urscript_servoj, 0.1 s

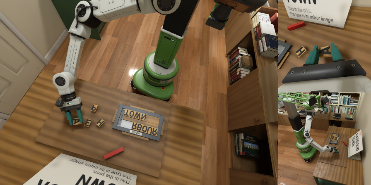R joints 74 71 -123 73 -28 27 -96, 881 -176 83, 57 53 -63, 69 -73 1, 41. Torso joints 574. Base. Camera 862 155 794, -38 -16 -91, -49 87 6
servoj([1.2881, 1.2361, -2.1478, 1.2750, -0.4851, 0.4709, -1.6716])
rq_move(144)
set_torso([0.574])
set_base([0.000, 0.000, 0.0000])

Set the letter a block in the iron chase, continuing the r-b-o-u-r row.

servoj([1.3083, 1.2997, -2.2302, 1.4556, -0.5192, 0.1905, -1.4768])
rq_move(171)
set_base([0.000, 0.000, -0.0001])
